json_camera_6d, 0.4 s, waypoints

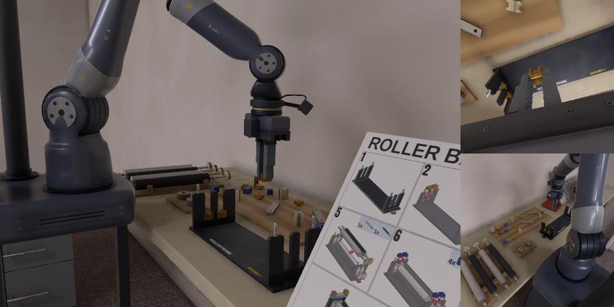R 73 39 876, -1 98 18, 43 17 -89, 16. Base. Camera 337, 0 -99 -17
{"arm": {"position": [0.073, 0.039, 0.876], "rotation": [0.902, -0.066, 0.426, 0.431, 0.166, -0.887], "gripper": 0.016}, "base": [0.000, 0.000, 0.000]}

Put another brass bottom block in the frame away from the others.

{"arm": {"position": [0.113, 0.073, 0.721], "rotation": [0.876, -0.072, 0.476, 0.482, 0.155, -0.862], "gripper": 0.008}, "base": [0.000, 0.000, 0.000]}
